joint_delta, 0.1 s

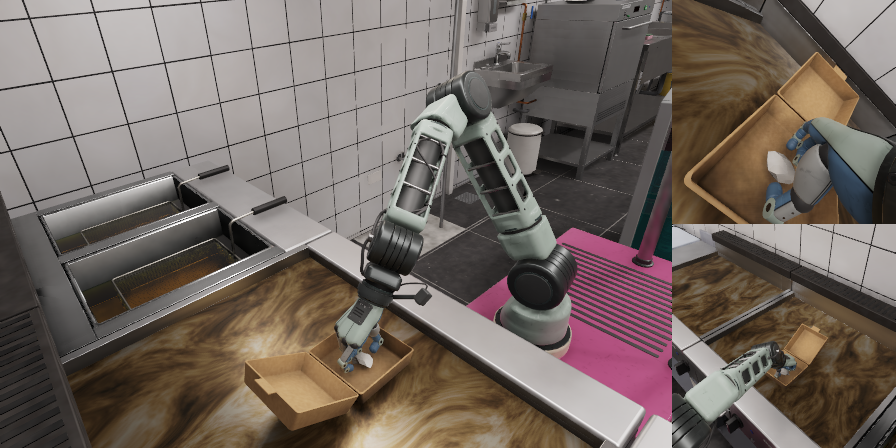R joints 79 30 88 121 -60 31 41, 807 -125 7, 0 0 -100, 100 6 0, 31, tips 13 9 91, 13 68 92, 5 37 60, -8 34 52, -18 33 48. Camera 1174 307 617, -53 -69 -49, -77 63 -6

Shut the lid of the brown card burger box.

R500500500500500500500498t500501499i500499500m500500502r500500503l500500502
